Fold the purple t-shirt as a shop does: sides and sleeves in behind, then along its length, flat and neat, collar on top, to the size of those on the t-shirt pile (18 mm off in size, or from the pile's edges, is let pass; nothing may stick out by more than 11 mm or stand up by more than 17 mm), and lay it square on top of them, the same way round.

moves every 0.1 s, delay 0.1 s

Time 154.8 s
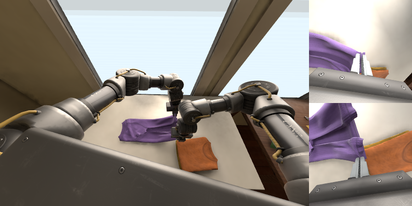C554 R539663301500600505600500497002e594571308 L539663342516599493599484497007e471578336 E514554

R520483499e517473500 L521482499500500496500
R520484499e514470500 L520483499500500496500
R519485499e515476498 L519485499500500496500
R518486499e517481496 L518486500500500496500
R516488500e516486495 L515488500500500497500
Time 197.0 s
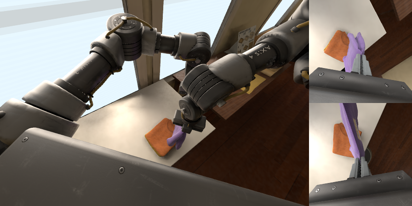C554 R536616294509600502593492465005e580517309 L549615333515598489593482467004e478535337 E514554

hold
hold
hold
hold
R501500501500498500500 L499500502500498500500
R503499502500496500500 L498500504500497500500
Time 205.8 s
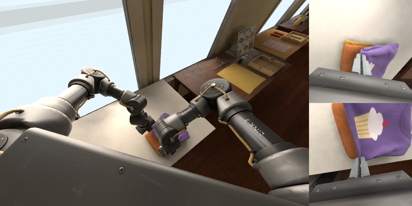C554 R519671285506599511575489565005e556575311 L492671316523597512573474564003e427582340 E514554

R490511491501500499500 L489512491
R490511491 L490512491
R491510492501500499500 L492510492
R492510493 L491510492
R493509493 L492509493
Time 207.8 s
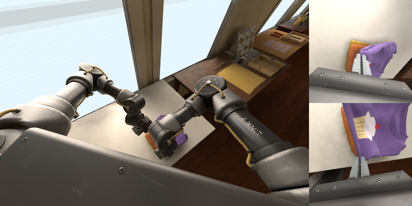C554 R516662283504599510575490565005e554568313 L489663314521597511573477564003e429575342 E514554

R507472507498500502500e512462508 L507471507499500501500
R508470508498500502500e512456507 L508469508499500501500
R508467509498500502500 L508467509499500501500
R508466509498500503500 L508466510499500502500
R508465510498499503500 L510465510
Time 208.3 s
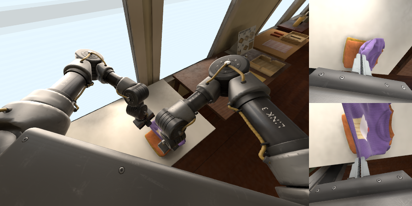C554 R519647287501600507576495565005e561550315 L493648318520598510573479565003e434561346 E514554

R508466510497499503500 L509466510
R507466509497500503500 L507466509499500501500e505460502
R505468508 L504467508e506455500
R502468507498501502500 L503467508499502501500e503456498
R499468506498502502500 L503468508498503502500
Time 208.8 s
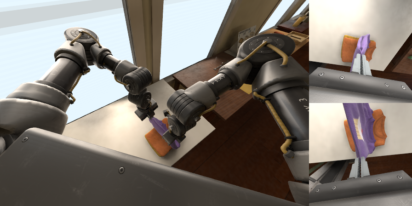C554 R522632291496600504576500565005e572537314 L495632322518598509574481565003e436542347 E514554

R497468506497505503500 L503468510498505501500
R495469506498506503500 L502469512499506501500
R494475506498507503500 L501475512499507501500
R492481505498507502500 L501481511499508502500
R490488504498509502500 L500488510499508501500
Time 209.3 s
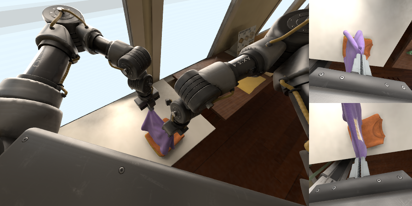C554 R520619294492600501582506558005e578526312 L496619327516599505580484557003e432531345 E514554

R489492503498509503500 L500492510500509501500
R487495502498510503500 L499495510500510501500
R485496502498511503500 L499496510499511501500
R484497502499512503500 L499497510499511501500
R483497502499512503500 L499497509500512501500
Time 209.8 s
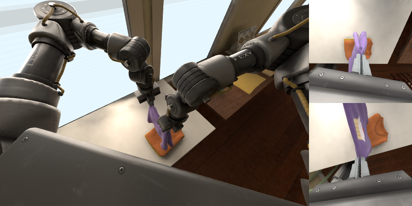C554 R514616295488599499590511543005e576526312 L496616332515599501589486544003e429530344 E514554

R482498502499512503500 L499497508500513501500
R483498502499512503500 L499498508500513501500
R483499503499512503500e490500501 L499499508500512501500
R484499503499512503500 L499499508500511501500
R484499504500511503500 L499499508500511501504
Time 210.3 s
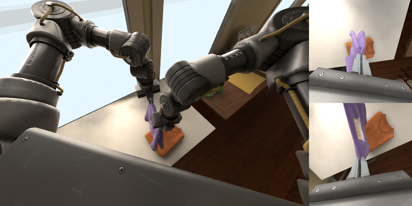C554 R505615297483599500596516524005e572526313 L496616336513599498596488525003e429529344 E514554

R485500503500511503500 L499499507500511501500
R485500504500510503500 L500500506500511501500
R486500504500510503500 L500500506500510501500
R486499504500510503500 L500500505500510501500
R486499504500510503500 L500499505500509501500e504494499
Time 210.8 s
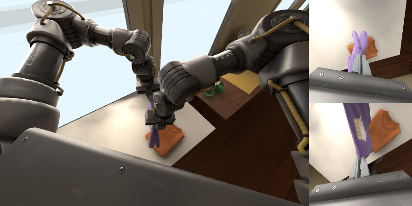C554 R499616298479598503598521508005e568528313 L495616339511599496599489508003e429529344 E514554

R486500504500509503500 L500499505500509500500
R487500504500509503504e494509502 L500499505500509500500
R488500504500509502500e493509502 L500500504500509501500
R488500505500508502500 L500500503500509501500
R490500505500508502500 L501500503500508501500
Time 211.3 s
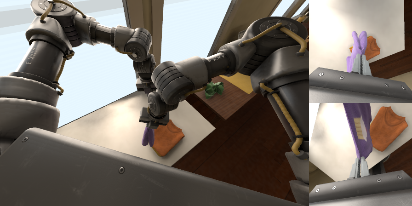C554 R492616301476597506597524494005e564531314 L495615341509599494599490493003e431527344 E514554

R490500504501507502500 L500500503500507500500
R490499504501507502500 L500500503501507501500
R491499503501506502500 L499500502501506501500
R494500502
R498500500500502501500 L500500500500502500500
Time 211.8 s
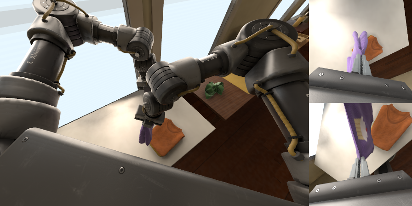C554 R488615302474596510595527484005e562532314 L495616342507600494598492483003e432527344 E514554

R500500500
hold
hold
L500499500
hold
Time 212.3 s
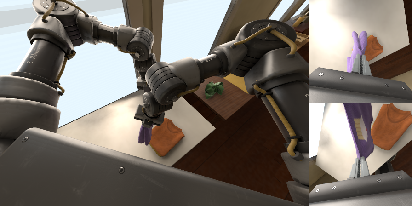C554 R488615302474596510595528484005e562532314 L495616342508600494598491483003e432527344 E514554

B500500502
B500500508
B500500519
B500500531
R498500500 L498500500 B500500542
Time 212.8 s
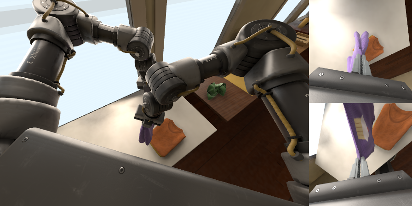C554 R488615302473596510595528484005e561532314 L495615342507600494598492483003e432527344 E514554

R497500500 B500500552
B500500560
L499500499 B500500568
L499500499 B500500574
L499499499500499500500 B500500579
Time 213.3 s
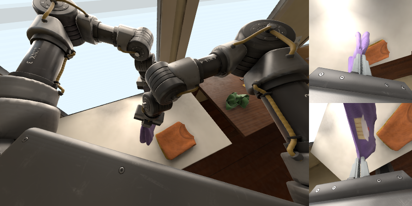C554 R488616302474596510595528484005e561532314 L495616342508600494598491483003e432527344 E514554

B500500582
R499499499 L499499500 B500500584
B500500585
B500500583
R500500499 B500500580
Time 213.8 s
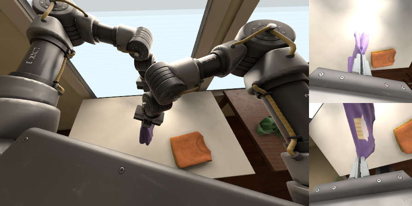C554 R488615302474596510595528483005e561532314 L495615342508599493598491483003e432527344 E514554

B500500576
B500500570
L501500499 B500500563
B500500555
B500500546
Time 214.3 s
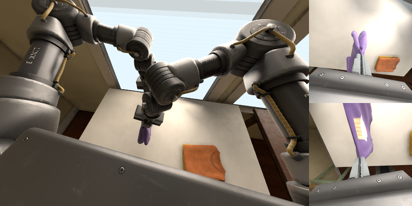C554 R488616302474596510595528483005e561532314 L495616342508599493598491483003e432527344 E514554

B500500535
R502500500 L502499500 B500500525
B500500513
R503500500 L503499500 B496500505
B486500500
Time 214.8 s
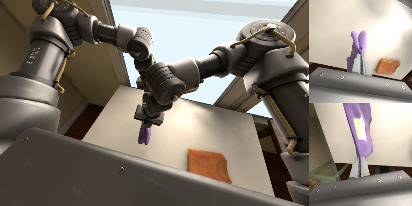C555 R488616302474596510595528483005e562532314 L495615342508599493598491483003e432527344 E514554

B471500499
R499498495 L499498495 B456500499
B446500499
B440500499
B440500499
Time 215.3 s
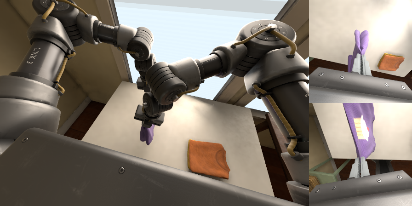C554 R488615302474596510595528484005e562532314 L495615342508599493598491483003e432527344 E514554

B446500499
B457500500
B470500500
B485500500
hold
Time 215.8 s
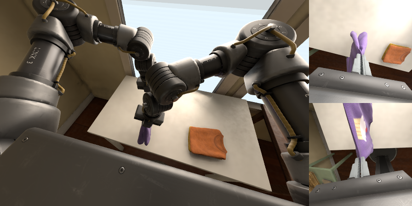C554 R488615303474596510595528484005e562532315 L495615342508600494598491483003e432527345 E514554

hold
hold
hold
hold
hold
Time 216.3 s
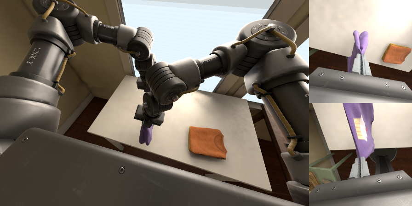C554 R488616302474596510595528483005e562532314 L495615342508599493598491483003e432527344 E514554

hold
hold
hold
hold
hold
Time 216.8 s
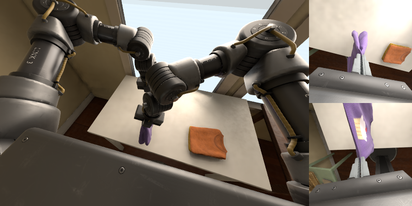C554 R488616302474596510595528483005e562532314 L495615342508599493598491483003e432527344 E514554

hold
hold
hold
hold
hold
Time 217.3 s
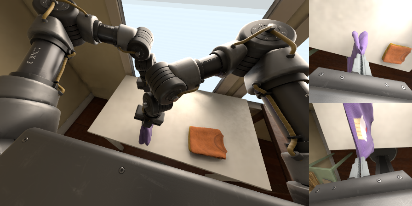C554 R488616302474596510595528483005e562532314 L495615342508600494598491483003e432527344 E514554

hold
hold
hold
hold
hold
hold
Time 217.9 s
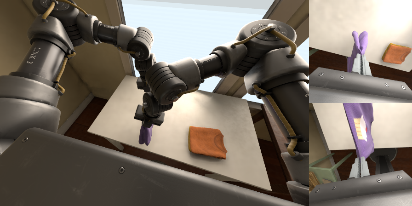C554 R488616302474596510595528483005e562532314 L495615342508600494598491483003e432527344 E514554

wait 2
R500507500 L500507500
R501514500 L500513500
R501520500500499500500 L500519500
R502521500 L501520500500499500500
R503522500500498500500 L501521501
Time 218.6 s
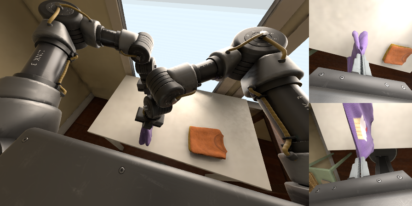C554 R488622302474596509595528484005e561537315 L495621342508599493598491484003e433531345 E514554

R504521500 L502522500
R507521499500499499500 L504522500500499499500
R510521498500500498500 L508522499
R515520497500500497500 L514520498500500498500
R519519496500500497500 L519519497
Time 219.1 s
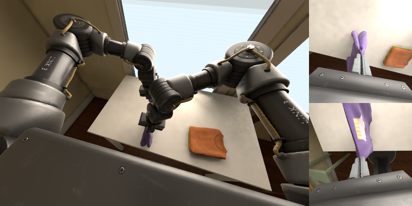C554 R492632302476597509596525485005e563545315 L498632342509599493598490485003e436539346 E514554

R523515496500500497500 L524516495500500498500
R526513496500500497500 L526513496
R528511495499500497500 L528511495500500498500
R529511494499500497500 L529510495500500497500
R530512495499500497500 L529511495e524509498
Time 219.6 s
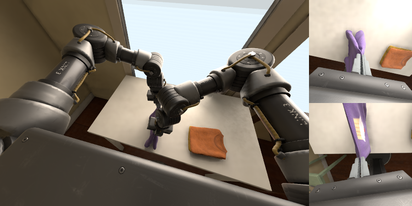C554 R504638300480598508597521485005e570549315 L510638340511599493598488485003e446545347 E514554

R530513495500500496500 L529513495500500498500e526510497
R530515495500500496500 L529515495500500498500e526511497
R530517495499500497500 L529517495500499497500
R529520495499500497500e520511497 L528519495
R528520496499500497500 L527519496500500498500
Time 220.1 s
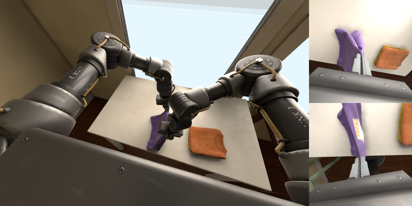C554 R518646298485599507598516485005e580554314 L523645338515599493598484485003e458551345 E514554

R526521495500500496500 L527520495500500498500
R525521495500500496500 L525520496500500497500
R523521496500500495500 L523521496500500497500
R522521496499500495500 L522522497500500497500
R521522497499500495500 L522523496500500497500
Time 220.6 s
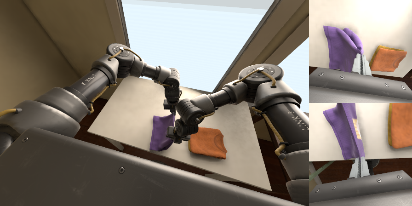C554 R529656296492599507598509485004e586560312 L535655336518598492597480485003e467560342 E514554

R520522497499500496500 L520523497500499497500
R519522497499500496500 L520522497500500497500
R517522497499500495500 L518522497499500497500
R516522497500500495500 L517523497499500496500
R515522497500500495500 L515523497
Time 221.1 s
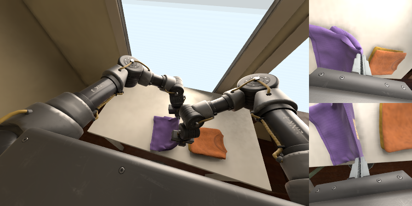C554 R538666295499600505599502485004e589568310 L544666335523597491596476485003e474569338 E514554

R514521497500500496500 L514523497500500497500
R514521498499500496500 L515522497500500497500
R514521497499500496500 L515521498
R514520497e502512495 L515521498500500498500
R513520497500500497500e504513495 L514520498
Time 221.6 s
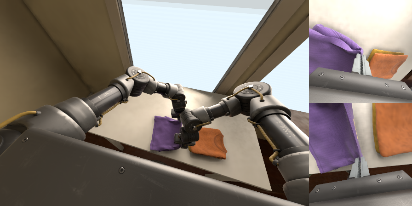C554 R545676293505600504599496484004e590575308 L551677334527596490595472485003e480578332 E514554

R513519499e509516492 L512520498500499498500
R511519498500500498500e511522489 L510518498
R510518499500500498500e510521489 L508517498500500498500
R507516498500500498500 L507515499
R506514499 L505513499
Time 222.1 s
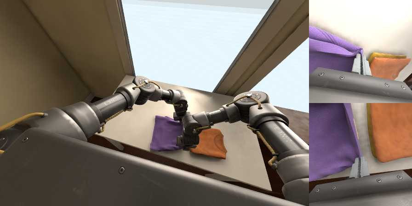C554 R550685293509600504598492484004e594583304 L556685333529595490594470486003e486584326 E514554

R503509499500500499500 L503508499500500499500
L501504500
hold
hold
hold
R498499500500501500529 L498499500500500501530
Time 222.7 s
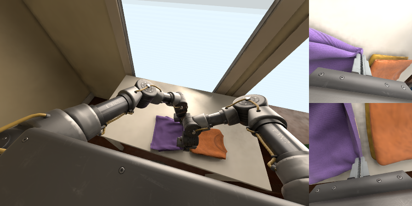C554 R551687293509599504598491484004e594585303 L557687333530595490594469486003e487586325 E514554

R497498500 L497498500
R495495501499501500500 L496496501501500501500
R495492501 L495493501501500502500
R494486501 L494486501501500503500
R493480501500500501500 L493480501500501503500
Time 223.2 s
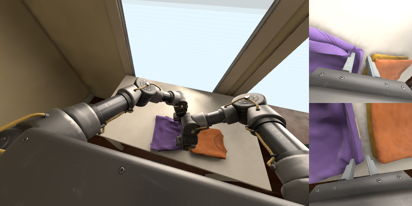C554 R549685293509600503598491483033e593583304 L555685333527596491595472485033e486584326 E514554

R491476502 L492476501500500503500
R490477502501500501500 L490477501500500504500
R485482503500500502500 L486482502501500505500
R481487504500500502500 L481487504501501505500
R474491505500500502500 L475490504501500505500e488484512
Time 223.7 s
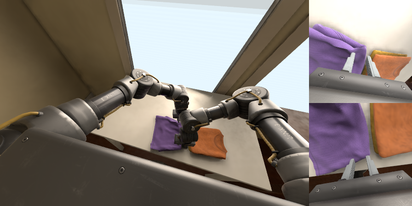C554 R543675294506600504598494483033e590577308 L549675334521598492596478485033e483576332 E514554

R470493506501500502500 L470492505500500505500e484486513
R465493507501500503500 L465493506500500506500
R463494507501500503500 L463495506500500506500
R462496507500500503500e471498505 L464496506501500505500
R464498507500500503500 L464498506501500505500
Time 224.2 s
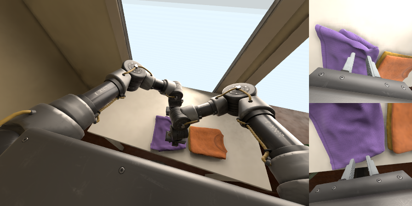C554 R527672297502600505599498483033e577577310 L534672337512599493598487485033e473571338 E514554

R466499507 L466499506501501505500
R467500506501500502500 L467500506500501505500
R467502506501500502500 L468502506500500505500
R468503506 L467503506501500505500
R467504506500500502500 L467505505501500505500
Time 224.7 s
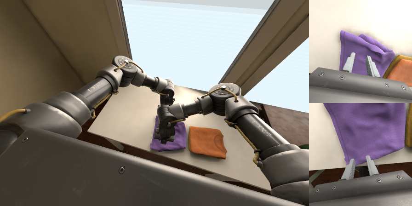C554 R511673300499600505599501483033e565578311 L518673339505600494599494484033e464569341 E514554

R469505506 L469505505501500504500
R479504504 L479504503
R490502502501500501500 L491501502500500501500
hold
hold
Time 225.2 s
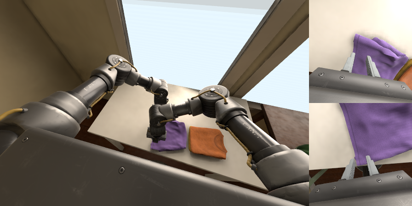C554 R503674302498600506599503483033e558580310 L510674341501600495599498484033e460569342 E514554

L501500499
hold
L499501500
R499506500 L499506500
R500513499500500499500 L499513500
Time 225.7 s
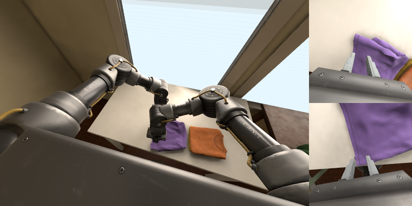C554 R503675302498600506599503483033e558580310 L510675341501600495599498484033e460569342 E514554

R500520499 L499520500500500501500
R499523500499500498500 L498524501
R499524500 L497525500
R498524500500500499500e496523490 L497525500500501501500
R499522499500500499500e498522490 L498522500
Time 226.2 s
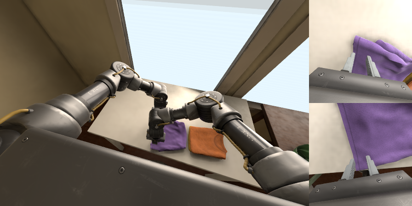C554 R502685302500600505599501483033e556587307 L509686341500600494599499484033e462577340 E514554

R499519499500500499500 L499518500
R500511500 L499511500
L500505500
hold
hold
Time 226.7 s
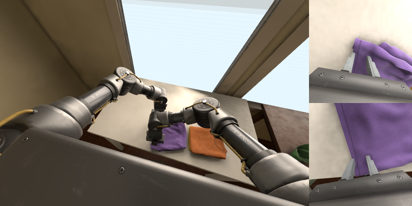C554 R502690302501600505599500483033e555592304 L508691341499600494599500483033e463580338 E514554

hold
R500501500 L500501500
R500504500 L500503500
R500506500 L500506499
R500507500 L500507499
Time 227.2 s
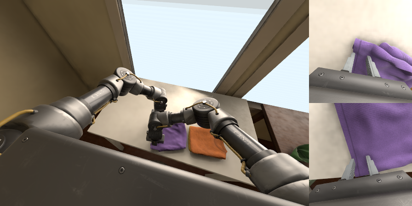C554 R502691302501600505599500483033e555592304 L508691341499600495599500483033e464581338 E514554

R500508500 L500508499501500500500
R500508500501500500500 L501507500
R500506500501500500497 L500506500
R500506500500500500509
L499506500
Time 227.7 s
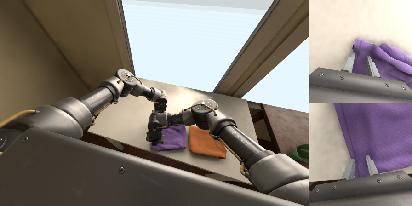C554 R502693302502600506599499484031e554594304 L509693342500600496599499483033e464583338 E514554

hold
hold
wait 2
R500505501
R500503501500501500500 L500504500499499500500
R500503501500501499500 L500503500499499499500
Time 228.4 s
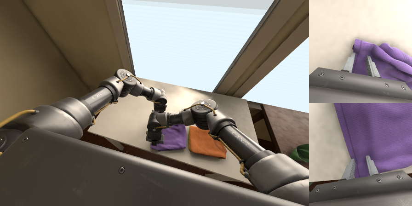C554 R502693302503600505599498484033e553593304 L509693342501600496599499483033e463582338 E514554

R500502500500501498500 L499503500498500498500
R500502500499500498500 L499502500498500498500
R500502500499500498500 L499502500498500498500
L500502500499500498500
hold
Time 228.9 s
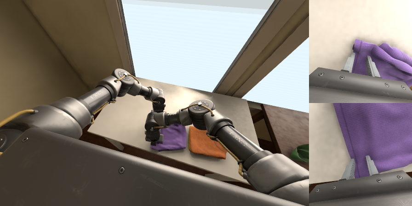C554 R502693302506600504598494483033e550593303 L509693341505600493599494484033e460582338 E514554

hold
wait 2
R502502500500500500495 L501502500500500500495
R504502500 L503502499
R505502500500500500495 L504502499
R505502500500500500504 L504502499500500500495
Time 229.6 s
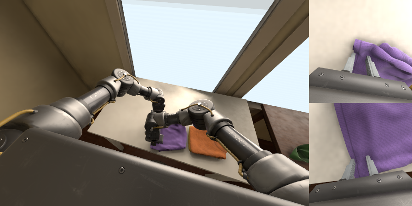C554 R503693302507600504598494483028e551593303 L509693341505600493598494484028e461583338 E514554

R503502500500500500504
R502502500500500500504 L502502500500500500497
hold
R500502501501501500514
hold
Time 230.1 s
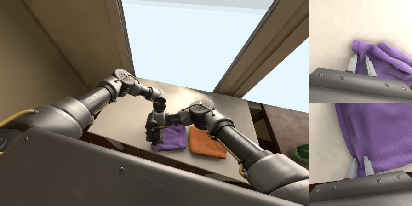C554 R504693302507600504598494483020e551593303 L510693341505600494598494484020e461583338 E514554

R501502500500500500495
R502502500500500500495
hold
R501502501500500500497
R501502501500500500495
